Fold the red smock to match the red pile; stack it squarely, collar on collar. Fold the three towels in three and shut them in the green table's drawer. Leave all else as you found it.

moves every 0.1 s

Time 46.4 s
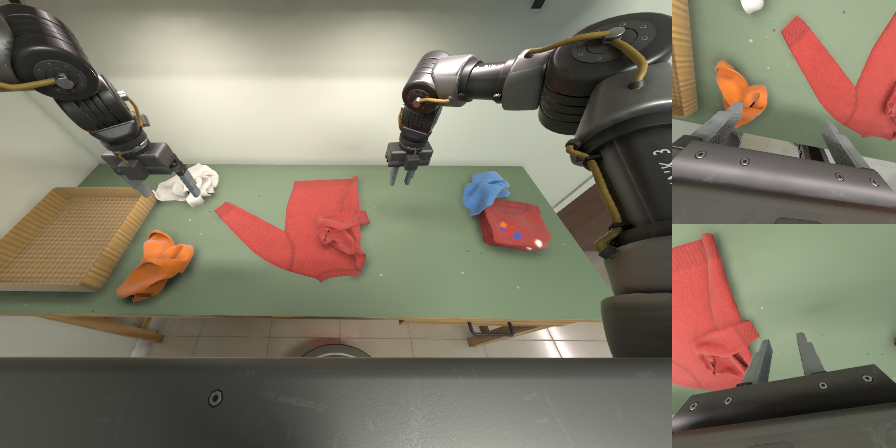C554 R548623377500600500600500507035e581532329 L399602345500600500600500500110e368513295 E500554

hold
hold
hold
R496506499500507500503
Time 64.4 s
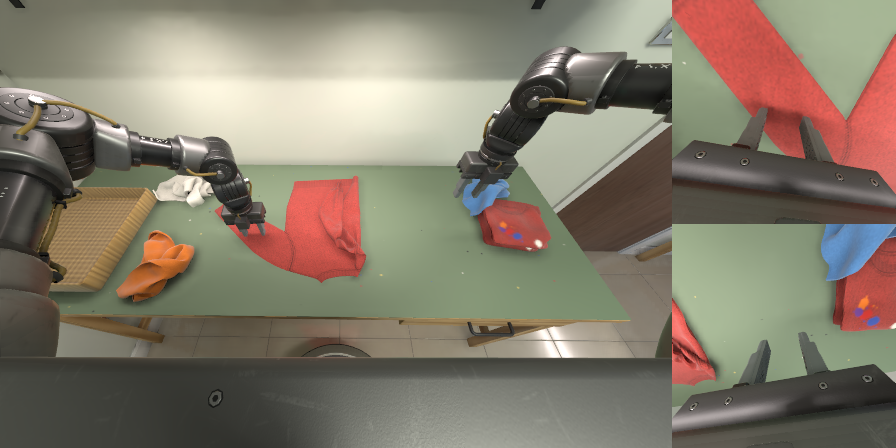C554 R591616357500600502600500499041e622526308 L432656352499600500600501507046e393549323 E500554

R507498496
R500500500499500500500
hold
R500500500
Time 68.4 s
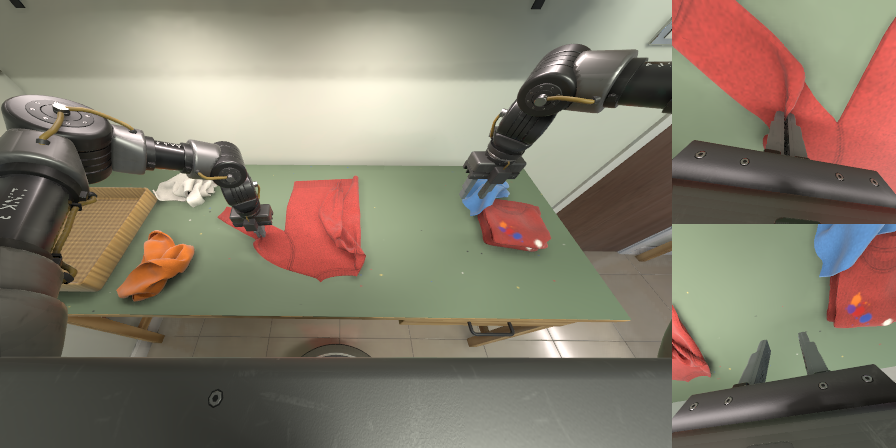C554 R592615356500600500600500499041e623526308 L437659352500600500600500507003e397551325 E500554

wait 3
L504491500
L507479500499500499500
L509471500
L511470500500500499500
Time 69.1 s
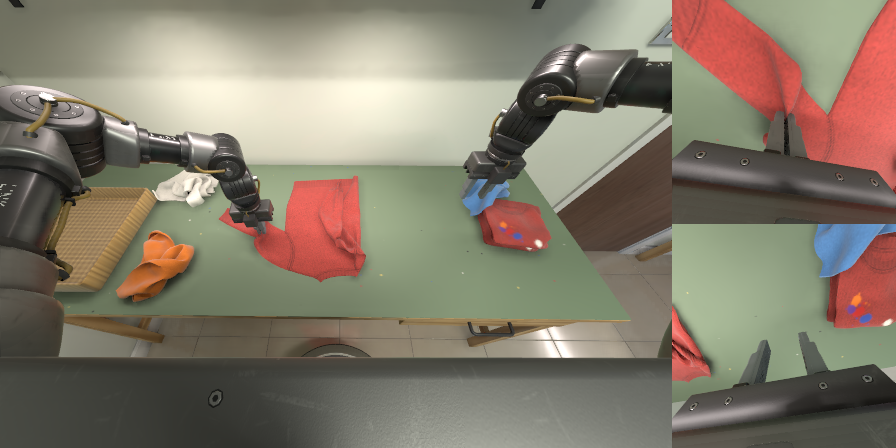C554 R592615356500600500600500499041e623526307 L439652352501600500600499507003e397547325 E500554

L513473500500500499500
L514474500500500498500
L517474501
L518476500e510483502
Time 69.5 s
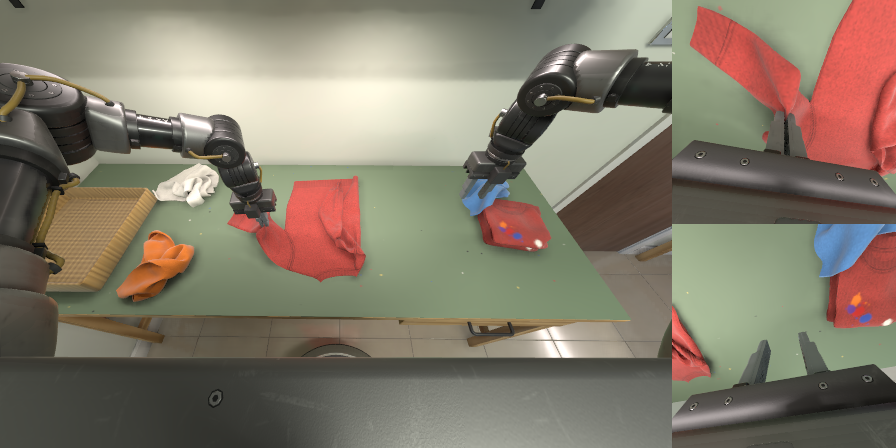C554 R592615356500600500600500499041e623526307 L445642352503600500600497507003e398541325 E500554

L520477501500500499500e514484503
L522478500499500498500e511485502
L524480501e513488503
L525482501500500498500e514489503
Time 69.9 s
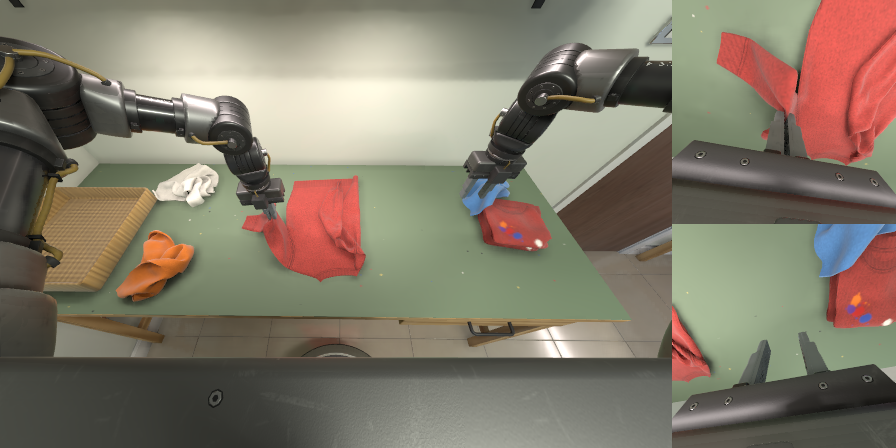C554 R592615356500600500600500499041e623526307 L453633353505600500600495508003e402535326 E500554

L526484501
L527486500500500499500
L528488501500500499500
L528490501500500498500
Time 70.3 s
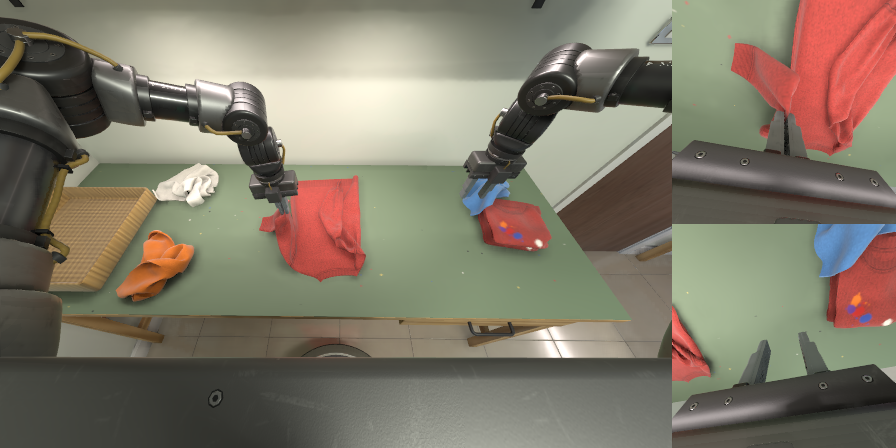C554 R592615356500600500600500499041e623526307 L463627353506600500600494508003e409532327 E500554

L529493501
L530495501500500498500
L530498501500500498500
L530499501
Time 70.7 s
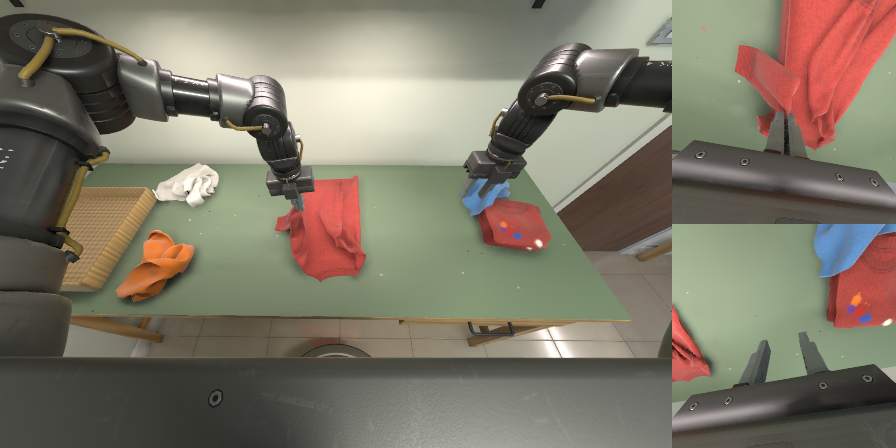C554 R592615356500600500600500499041e623526307 L475625353509600500599491508003e418532329 E500554

L529502501500500498500
L528504501
L528507501500500498500
L528508501
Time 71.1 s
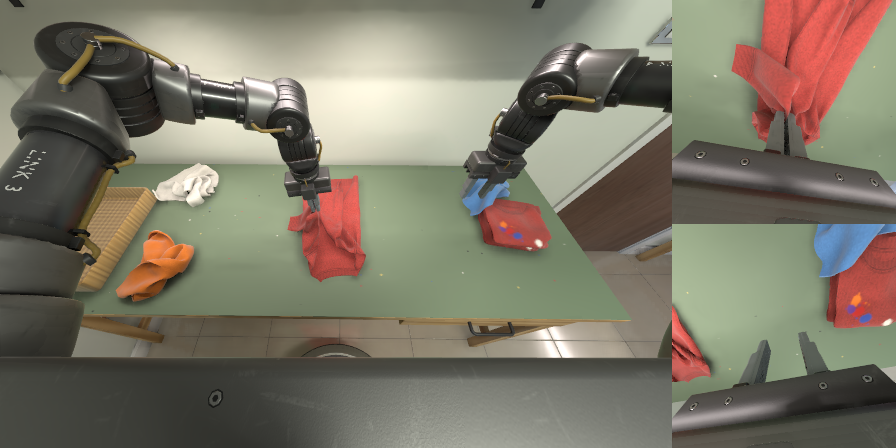C554 R592615356500600500600500499041e623526307 L486627354511599500599490507003e427534331 E500554

L527511501501500498500
L526513500e523509502
L524514500500500498500
L523515501
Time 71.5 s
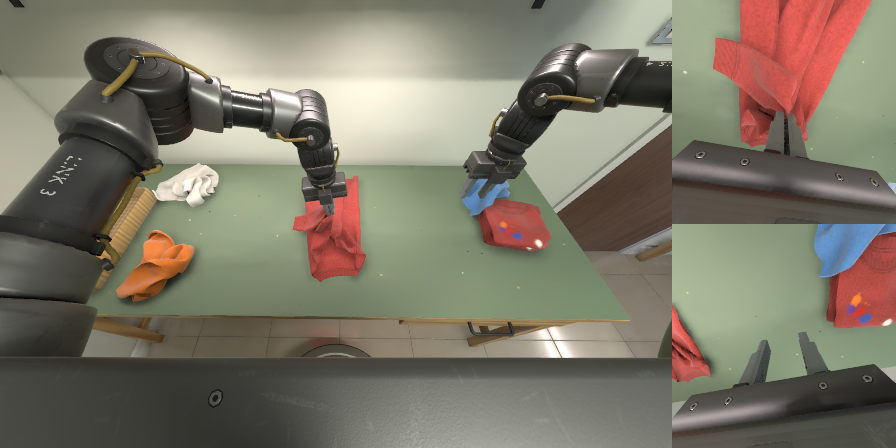C554 R592615356500600500600500499041e623526307 L496632354512599500599488507003e435538332 E500554

L521518501500500498500
L519520501
L517521500501500498500
L516521500
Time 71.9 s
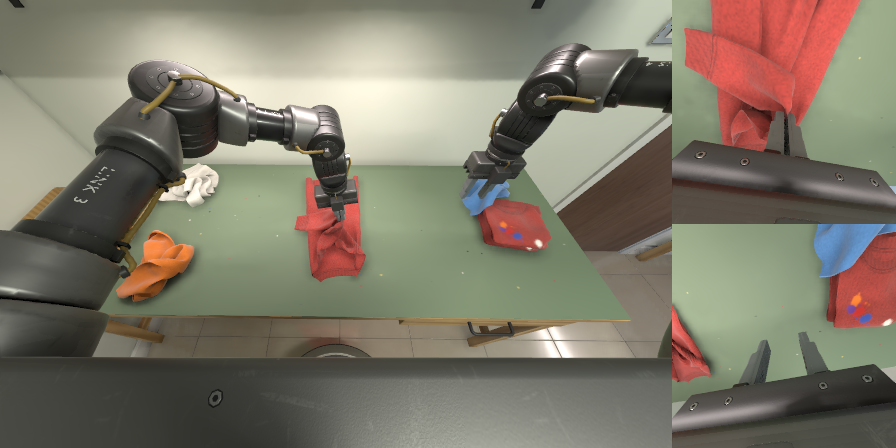C554 R592615356500600500600500499041e623526307 L504639354514599500599486507003e442544332 E500554

L514523500500500498500
L512523501
L510524500500500498500
L508523500
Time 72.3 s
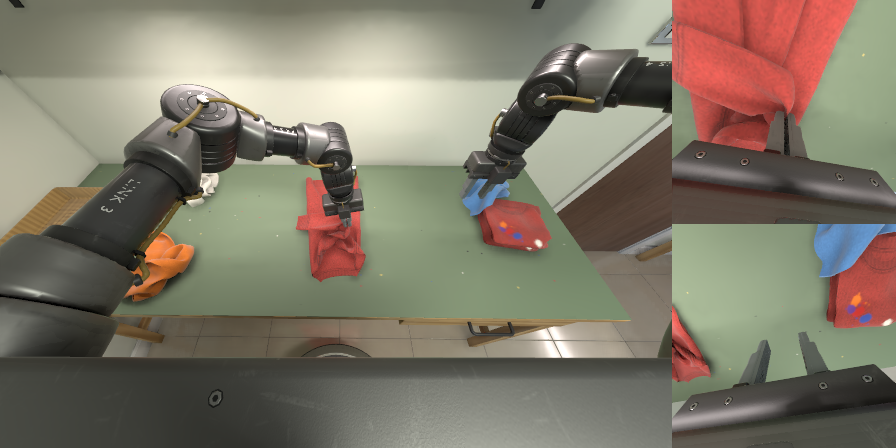C554 R592615356500600500600500499041e623526307 L509648355516599499598484507003e447552332 E500554

L505516500
hold
L500500500
hold
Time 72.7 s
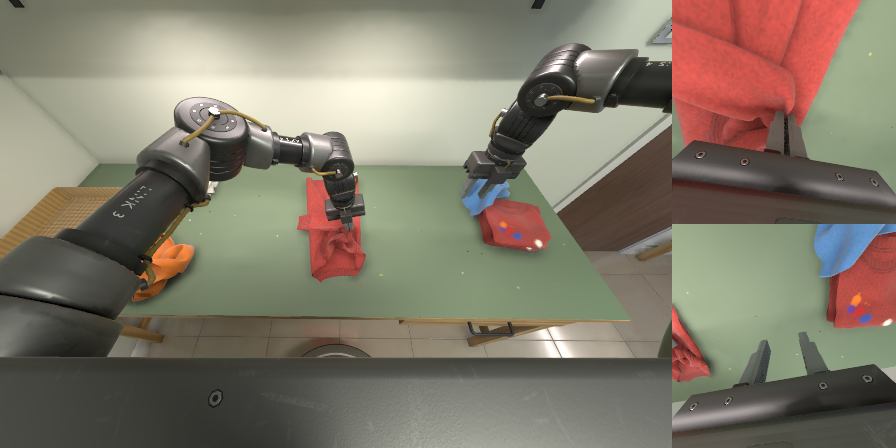C554 R592615356500600500600500499041e623526307 L510652355517599500598483507003e449555331 E500554

hold
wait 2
L500500500500500499514
L500501500500500500521
L500502500500500500500
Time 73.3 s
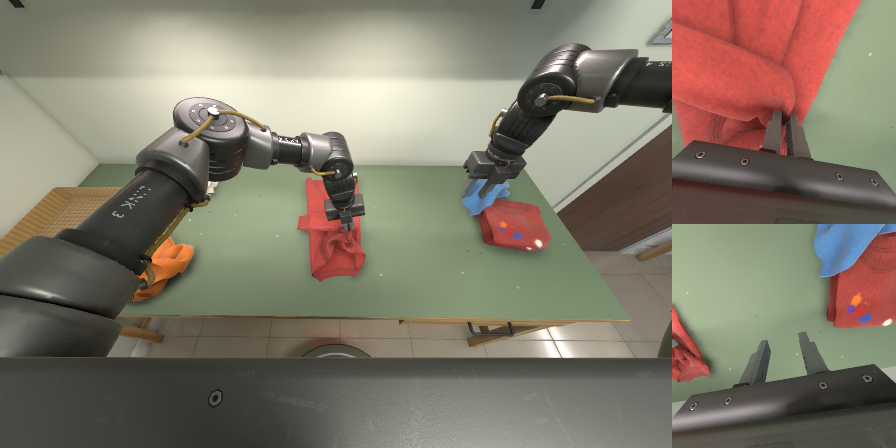C554 R592615356500600500600500499041e623526307 L510652355517599500598483507016e448555331 E500554

hold
L500499500
L499495500500499500500
L495486501499495501500
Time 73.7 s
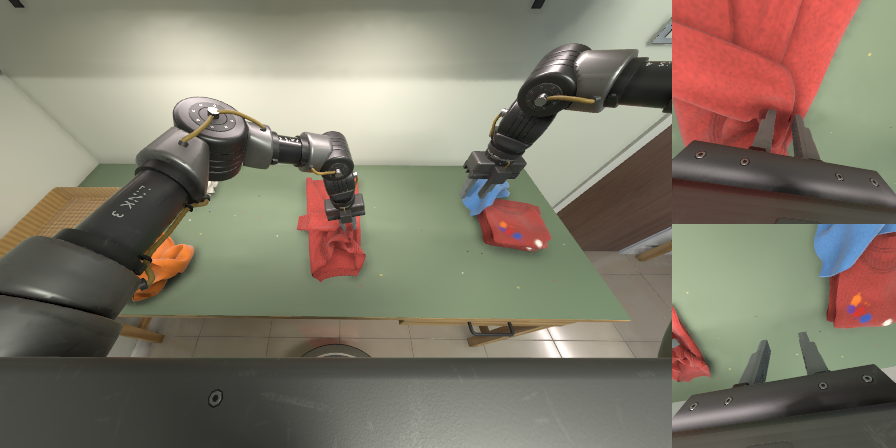C554 R592615356500600500600500499041e623526307 L510652355517599500598483508024e448555331 E500554

L492477502499491502500
L490471503498488502500
L489472502498486502505
L487481503498485503500
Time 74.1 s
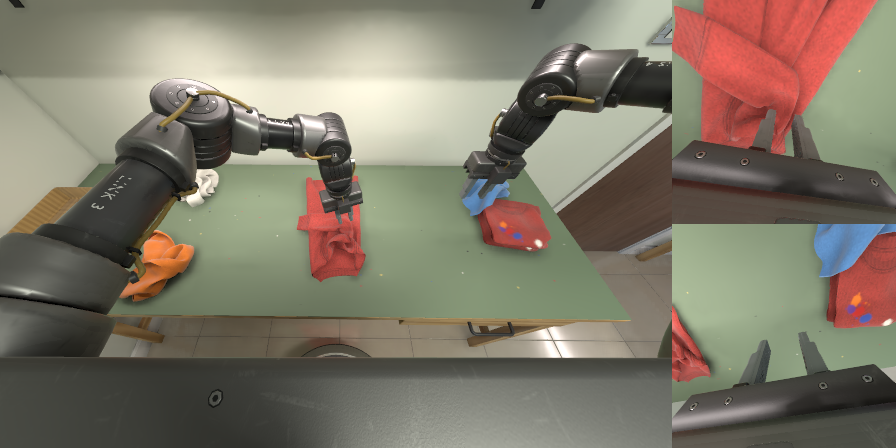C554 R592615356500600500600500499041e623526307 L506641356514599500596486525026e445549332 E500554

L484492504498484503509e492493501
L482499504498483503500
L481501504499482502500
L481500504499482502500
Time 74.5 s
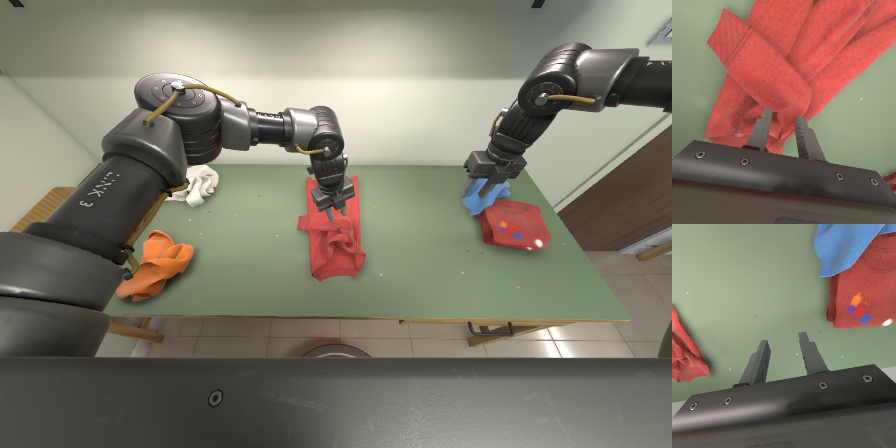C554 R592615356500600500600500499041e623526307 L499640357511599501588490547033e441547332 E500554

L481500504499483502500
L481500504499482503500
L482500504499482503500
L482500504498483503500
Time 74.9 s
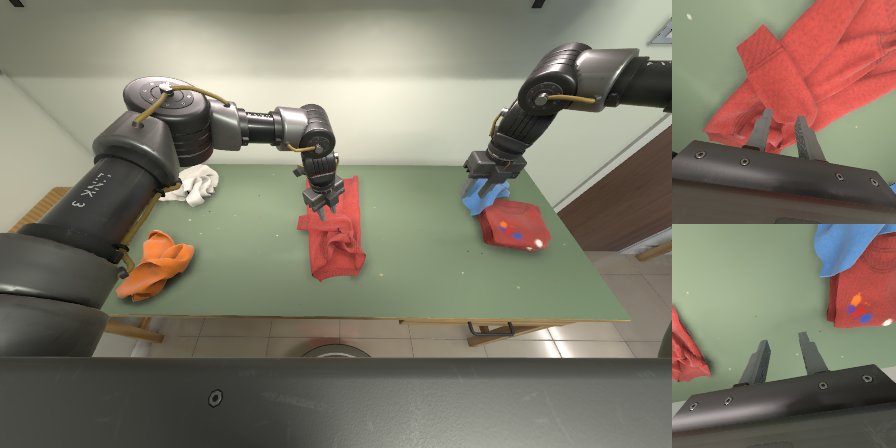C554 R592615356500600500600500499041e623526307 L492640359507600502574493566033e437548332 E500554

L482500504498483502500
L481500504499482502500
L481500504499482503500
L481500504499483503500
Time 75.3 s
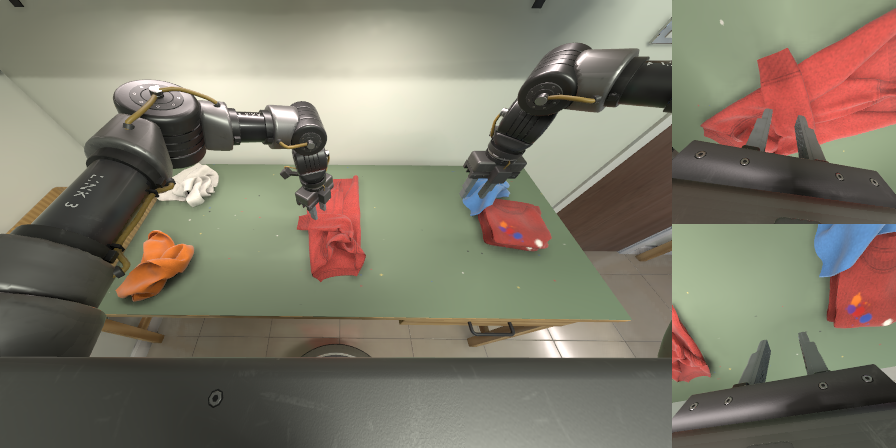C554 R592615356500600500600500499041e623526307 L485640361503600501557497582033e433549333 E500554

Re500500500 L482500504499483502500e494495500
L482500504499483502500e494490500
L482501504499482502500
L483508503499483502500
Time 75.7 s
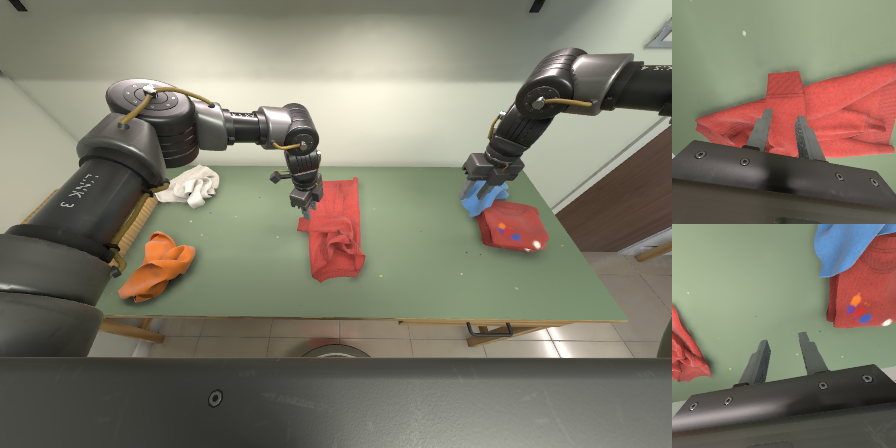C554 R592617356500600500600500499041e623527308 L478643362501600500536499593033e430549333 E500554

L485516502499484501500
L487520503500485500500
L488521503500485500500
L487522502500484500500
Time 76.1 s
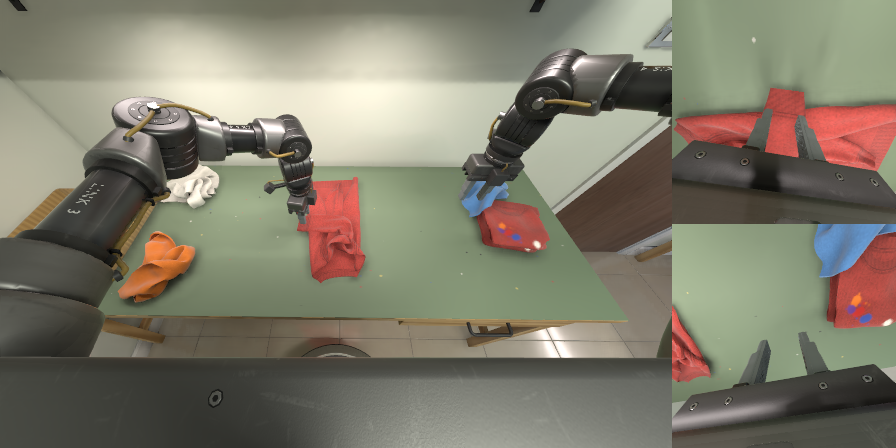C554 R592617356500600500600500499041e623527308 L473650363500600500516500599033e427555332 E500554

L487521502500485500500
L491522502500491500500
L497523501500496500500
L500518500
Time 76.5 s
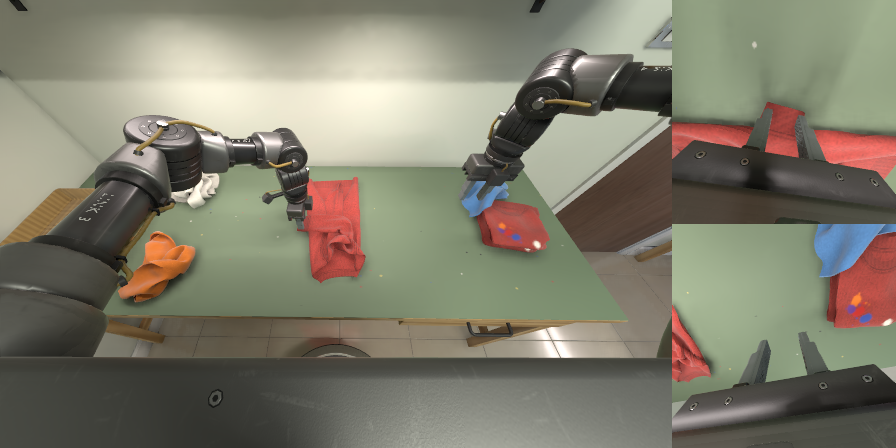C554 R592617356500600500600500499041e623527308 L470659364500600499504501600033e426562331 E500554

L501511500
L500504500
hold
hold
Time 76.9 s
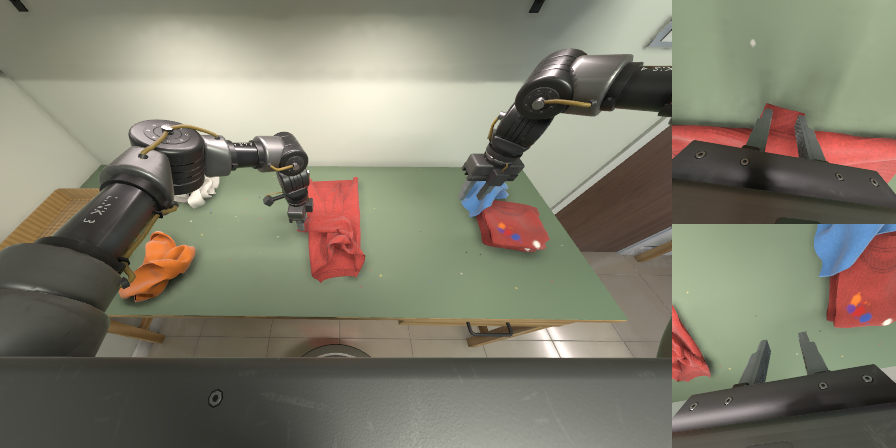C554 R592617356500600500600500499041e623527308 L470660364500600500504500600033e427564332 E500554

L500502500500501500495
hold
hold
L500502499500500500497
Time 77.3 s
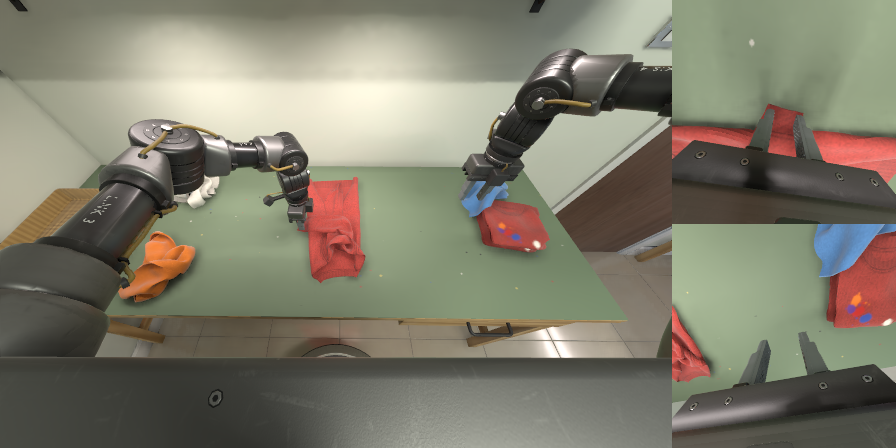C554 R592617356500600500600500499041e623527308 L470660364500600500505500600025e427563332 E500554

hold
hold
hold
L499502499499500500497
hold
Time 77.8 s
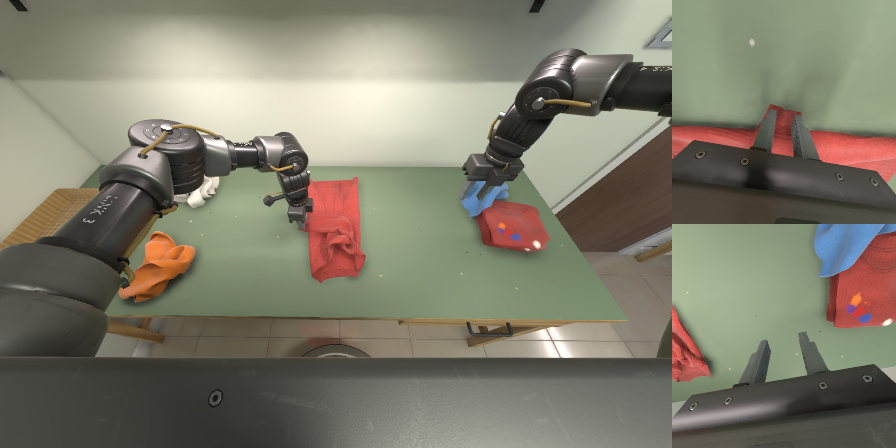C554 R592617356500600500600500499041e623527308 L470660364500600500504500600023e427563331 E500554

L500502499499500500497
hold
L500502499500500500497
hold
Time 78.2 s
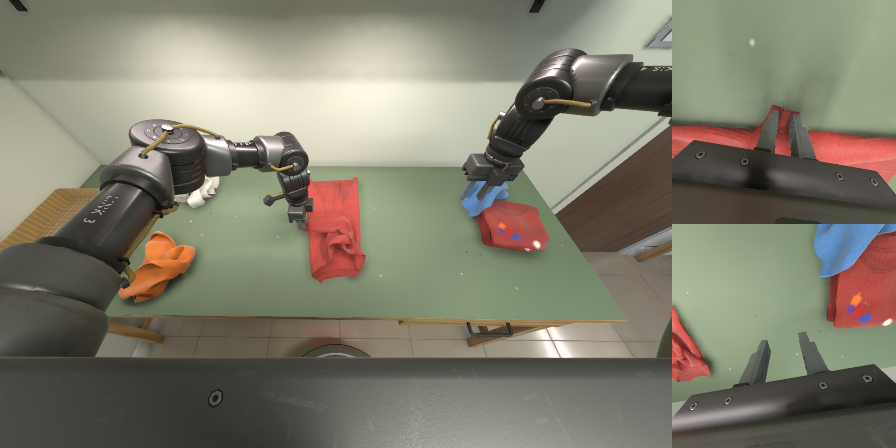C554 R592617356500600500600500499041e623527308 L470660364500600500504500600017e427563331 E500554

L499502499500500500497
hold
L499502499499500500497
hold
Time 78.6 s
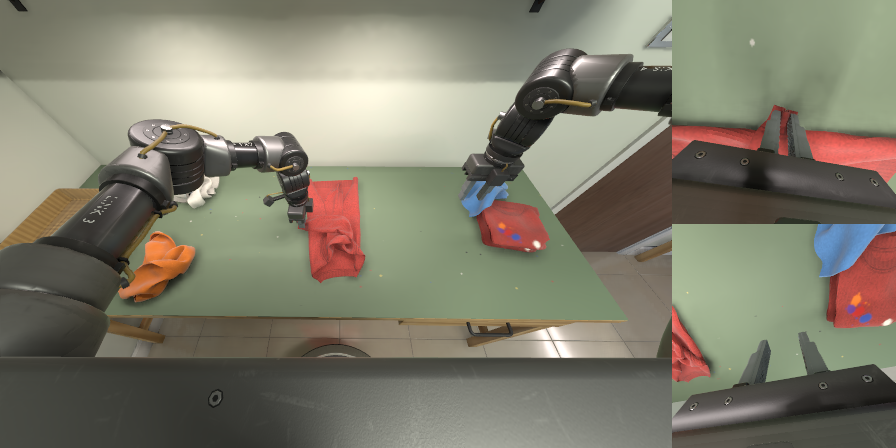C554 R592617356500600500600500499041e623527308 L470660364500600501504500600012e426563331 E500554

L500502499499500500497
hold
L500502499500501500497
hold
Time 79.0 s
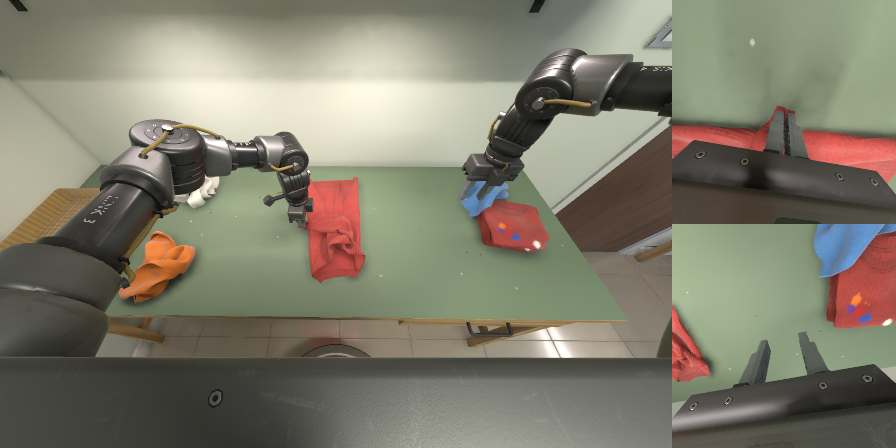C554 R592617356500600500600500499041e623527308 L470660364500600500504500600004e427563331 E500554

L499502499500500500504
hold
L499502499499500500495
hold
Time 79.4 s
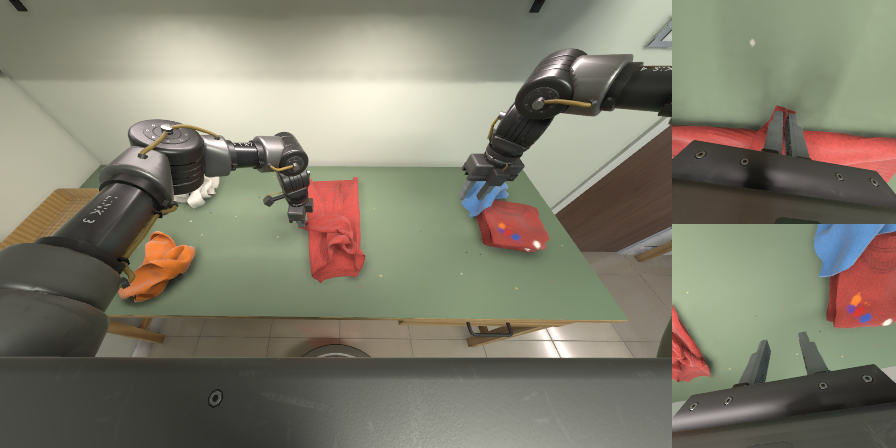C554 R592617356500600500600500499041e623527308 L470660364500600500504500600006e426563331 E500554

hold
hold
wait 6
L503492502501503500500
L506481505503505500500
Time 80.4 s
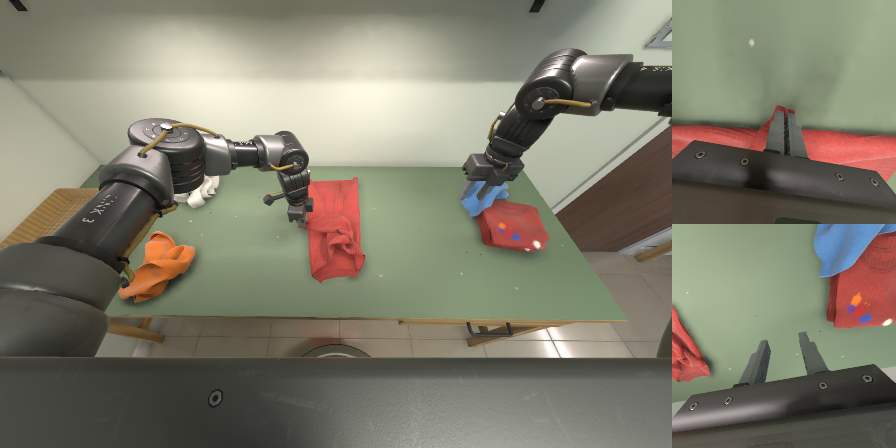C554 R592617356500600500600500499041e623527308 L471658365500600501506499600003e427563331 E500554

L509473508504507500500
L509472508504507500500
L510472509505507500500
L511475510505508500500
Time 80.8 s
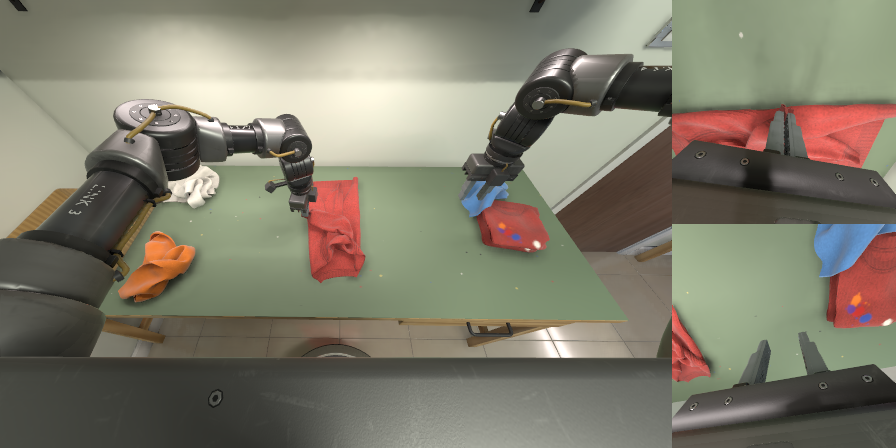C554 R592617356500600500600500499041e623527308 L474648368500600507516493599003e427556332 E500554

L512478512505511501500
L514481514505513502500
L516483516506515503500
L518484517506516503500
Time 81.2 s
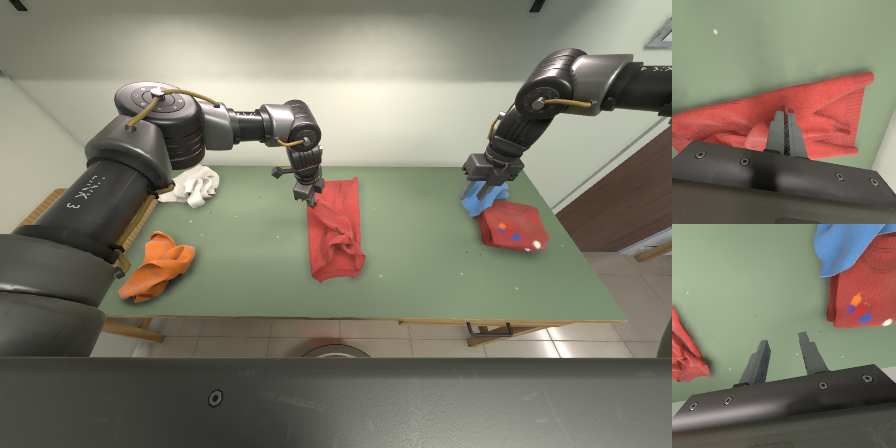C554 R592617356500600500600500499041e623527308 L480641373499599514533487593003e432550332 E500554

L518485518506517503500
L517486518506516503500
L516488518506516502500
L515491517506516502500
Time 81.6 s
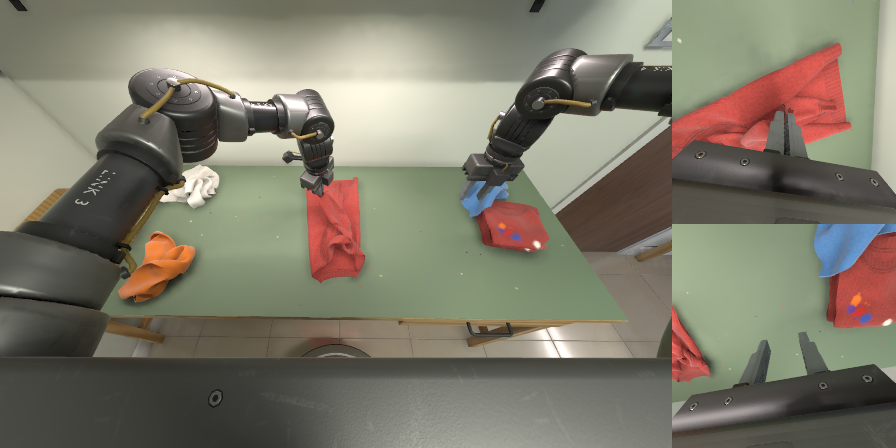C554 R592617356500600500600500499041e623527308 L486635380500598522553482583003e440546332 E500554

L511497518507516503500
L507503518507516504500
L504508519507517504500
L503511520507517504500
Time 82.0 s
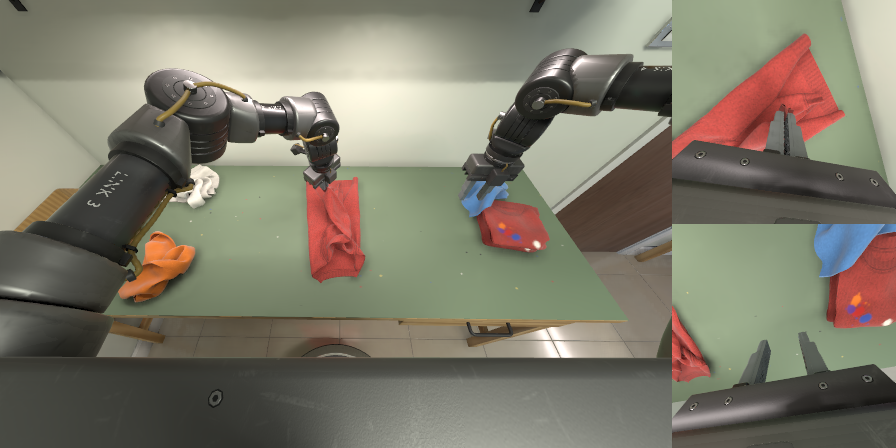C554 R592617356500600500600500499041e623527308 L489637388500595530571479567003e444546332 E500554

L502512519507517504500e508504499
L501513519507517504500e507506500
L501513519507517504500e503509501
L500513518507516504500e501514501
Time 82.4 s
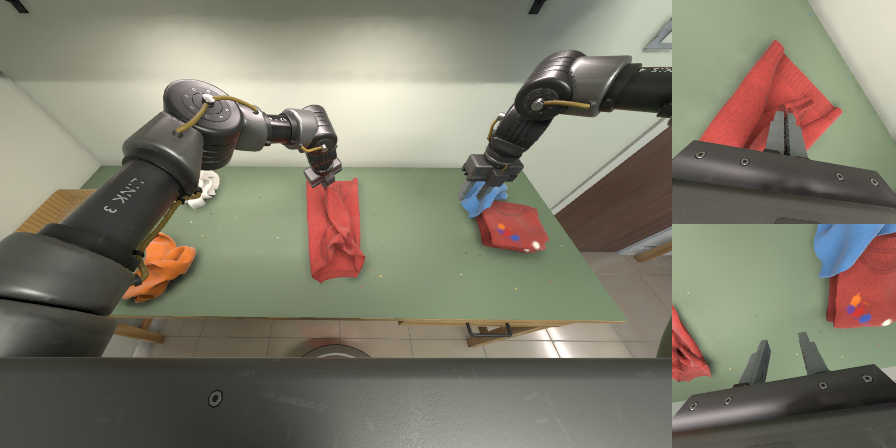C554 R592617356500600500600500499041e623527308 L490642395503592538585478548003e447549332 E500554

L498518516507514503500e497519501
L496517517506512503500e495520499
L494519515505511502500e495524501
L494519515505510502500e496522499
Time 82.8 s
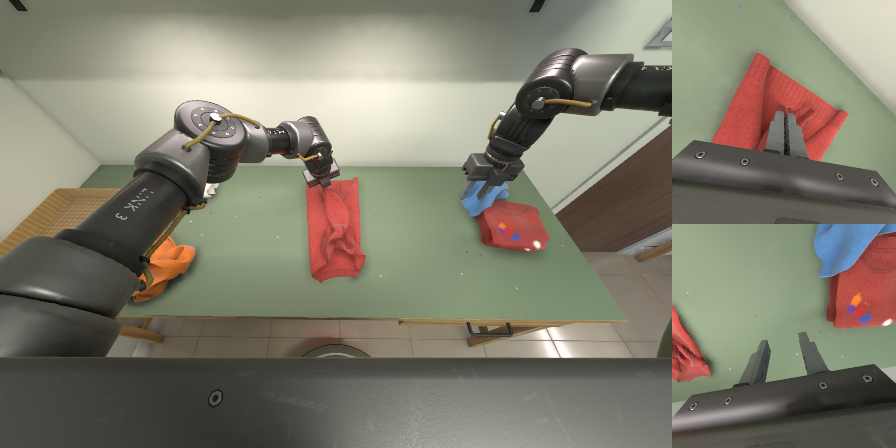C554 R592617356500600500600500499041e623527308 L488649401506590544593479531003e447557331 E500554

L493520515505510502500e496521498
L494518514505510502500e497523499
L496513509503507502500
L498505504
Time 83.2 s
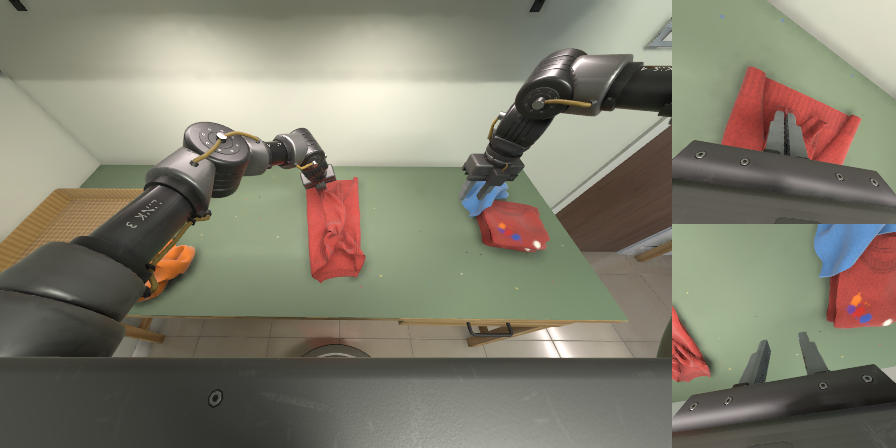C554 R592617356500600500600500499041e623527308 L487655406509588547596480520003e446565330 E500554

L500500501501501500500
hold
hold
hold
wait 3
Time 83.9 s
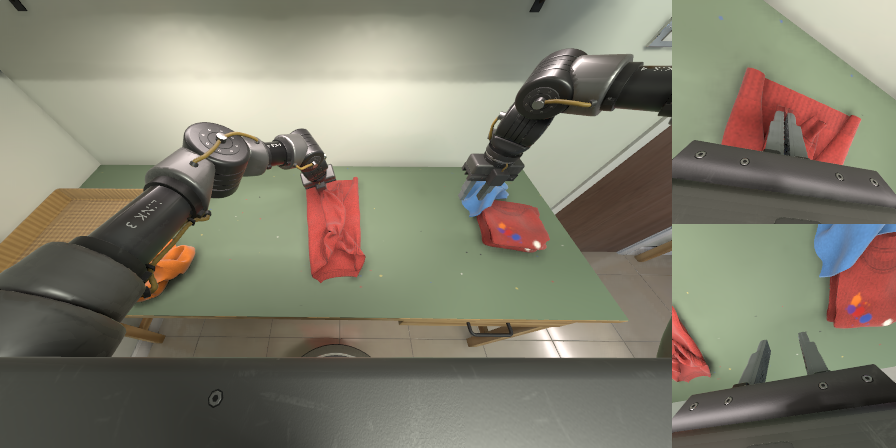C554 R592617356500600500600500499041e623527308 L487655406509587548596480520003e445565331 E500554

R491502496500500501506 L499500499500500500515
R483506492500499502500 L499501500500500500523
R477508489500499503500 L500502500
R476508489500499503500
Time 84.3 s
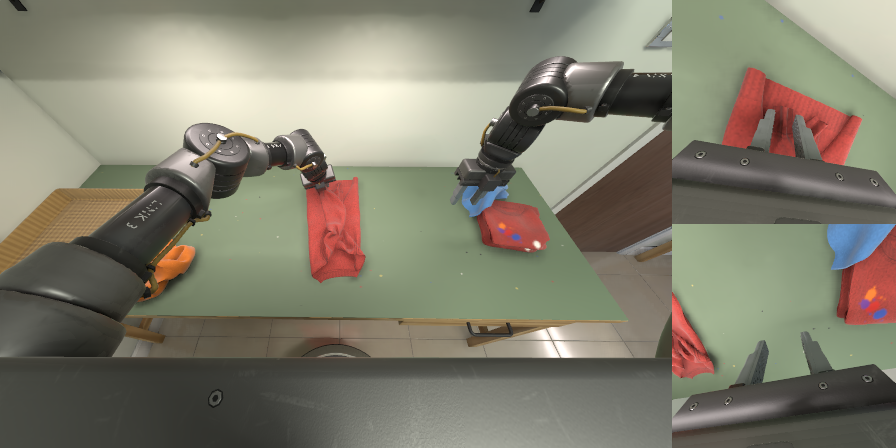C554 R586619353497600500600503500047e623528308 L487656406509587548596480520026e445565331 E500554

R477507489500499503500 L500500499
R478508489500499503500 L499496499
R477507489500499503500 L496485494499501500500
R476507489501499503500 L493474488498502500500
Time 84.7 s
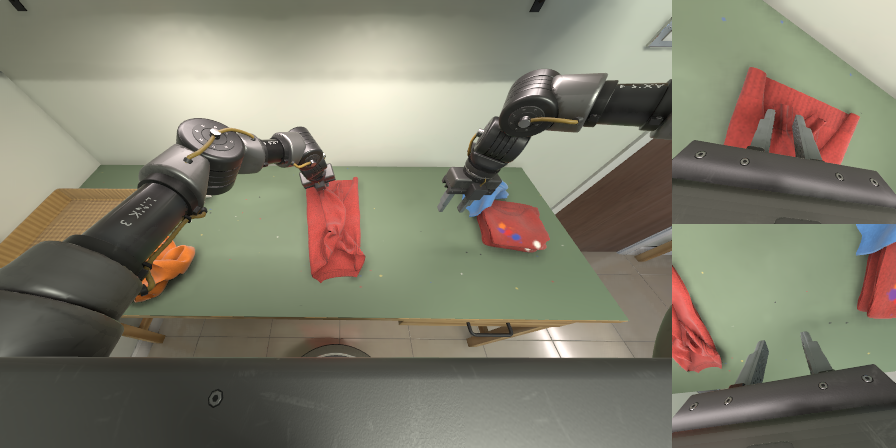C554 R577622349494600500600506501047e622530309 L486652405509588547596480519026e443563331 E500554

R477507489500500503500 L490467485497502501500
R477507489500500503500 L490468482497502501504
R478507490500499504500 L491477472495503500500
R477509489e497503504 L491488460493504498508
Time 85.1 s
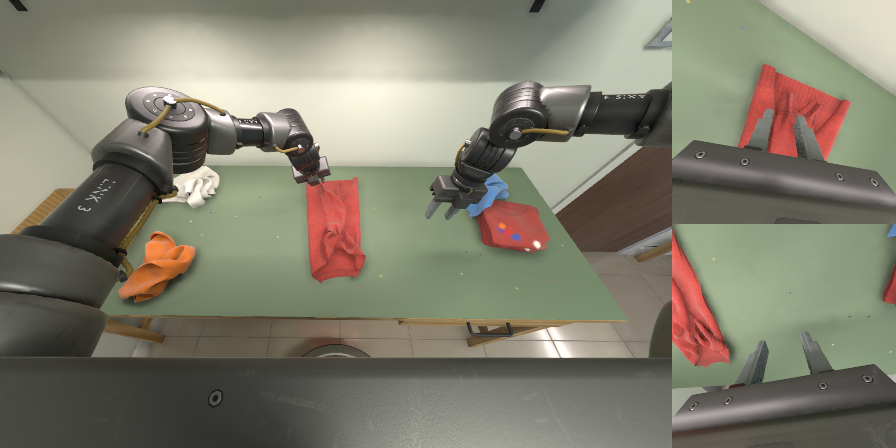C554 R568625345489599500599511502047e621533311 L482642396510590542597481517034e433552332 E500554

R477508489500499503500 L491496453492504498500e467485498
R476507489500499503500 L491497451491504497504e469486497
R477507489500499503500 L491497451491504498500
R478508489500499504500 L491497451491504498504
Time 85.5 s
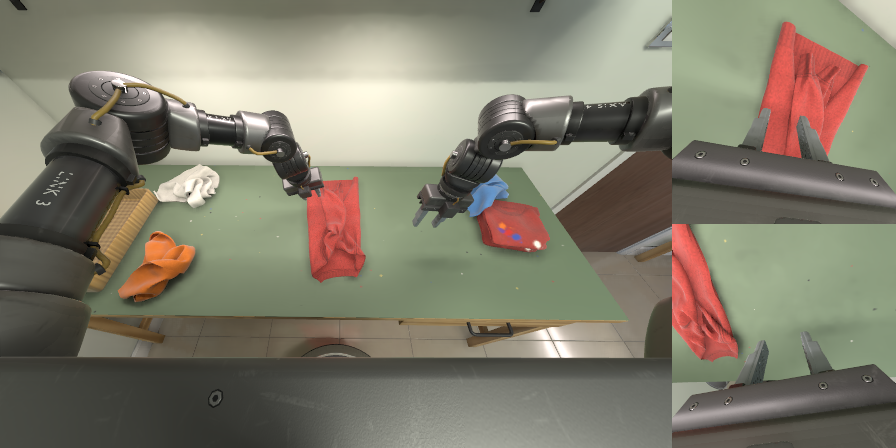C554 R559628341486599500599514503047e619535313 L479640377515593532597480513042e421546332 E500554

R478508489 L492497451491504498500
R477508489500500503500 L491497451491504498504
R476508489500499503500 L491497451491504497500
R477507489500499504500 L491497451491504497500
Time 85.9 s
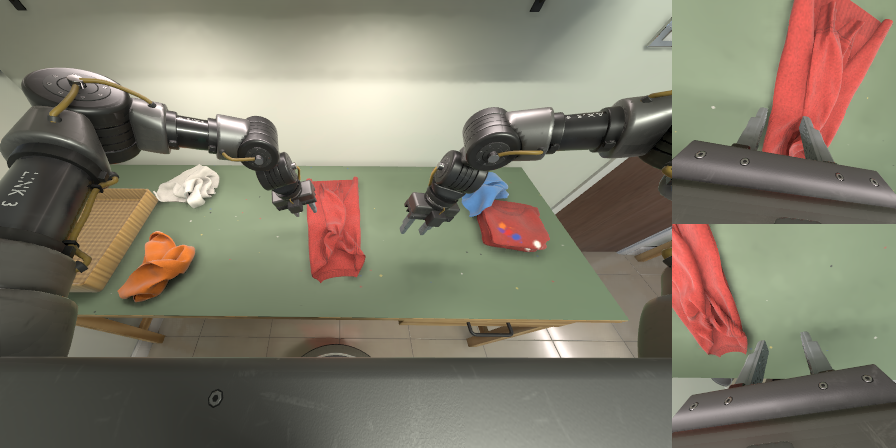C554 R550631337482598500598518504047e616538316 L475639359520596521597478511046e410545329 E500554

R478507489 L492498450491504498500e480495494
R478508490501499503500 L493497451491504498500
R477508489501499503500 L492497451491504498500
R477508489500499504500 L491497451491504498500
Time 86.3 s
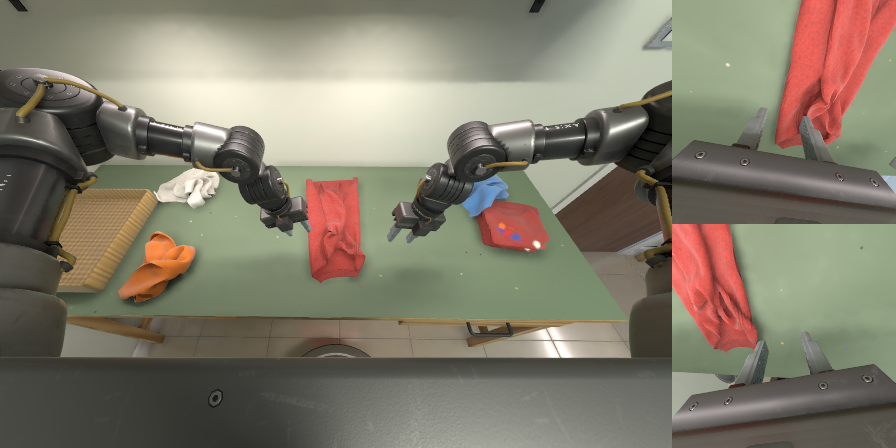C554 R542635333478597501597522505047e612542319 L472638340523597509597476508046e402544327 E500554

R477507489 L491497451492504498500
R479507490500499503500 L492497454492504498500
R486505493 L495498469e489499496
Le498498499
